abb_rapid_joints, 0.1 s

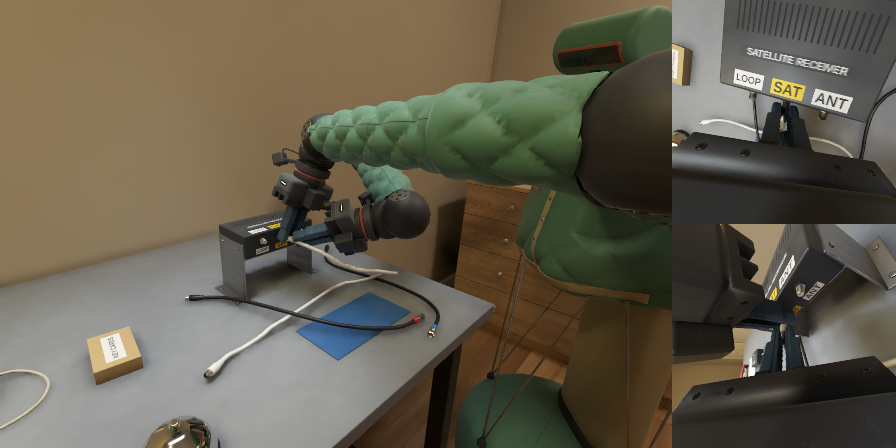R joints 93 -6 -98 98 -157 105 162, 728 323 126, 94 -9 -32, -32 -52 -79, 6. L joints 114 57 -110 116 -100 77 20, 759 307 125, 35 8 -93, -59 -76 -29, 11. Torso joints 502. Camera 582 975 383, 11 -94 -32, -99 -12 2
T_ROB_R: MoveAbsJ [93.0,-5.9,-98.3,98.2,-156.8,105.2,161.7], vmax, fine, tool0;
T_ROB_R: g_MoveTo 6.3;
T_ROB_L: MoveAbsJ [113.7,57.2,-110.5,116.4,-99.7,77.4,20.0], vmax, fine, tool0;
T_ROB_L: g_MoveTo 10.7;
Set_torso [502.2];

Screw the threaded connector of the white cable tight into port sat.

T_ROB_R: MoveAbsJ [93.0,-5.8,-98.3,98.2,-156.9,105.3,161.7], vmax, fine, tool0;
T_ROB_R: g_MoveTo 0.0;
T_ROB_L: MoveAbsJ [113.9,57.0,-110.7,117.1,-101.8,78.0,20.6], vmax, fine, tool0;
T_ROB_L: g_MoveTo 25.7;
